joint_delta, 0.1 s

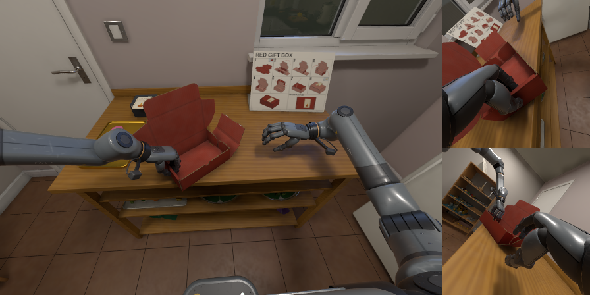R joints 22 46 -3 81 123 -84 -75, 560 -231 942, 7 66 -74, 9 74 67, 52, tips 17 13 124, 27 81 125, 6 81 125, -16 81 121. L joints 103 77 -135 112 -33 12 120, 492 150 899, 0 0 -100, -55 84 0, 3, tips 17 -35 123, 24 -55 124, 6 -54 124, -13 -54 121. Torso joints 651. Base. Head -4 47. Camera 130 -6 1405, 68 -5 -73, -7 -100 0

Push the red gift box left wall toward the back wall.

R501500500499500500500501t500500500i500500500m500500500r500500500 L469499539473512538460497t505464481i498520490m500511494r500506497 B500500500
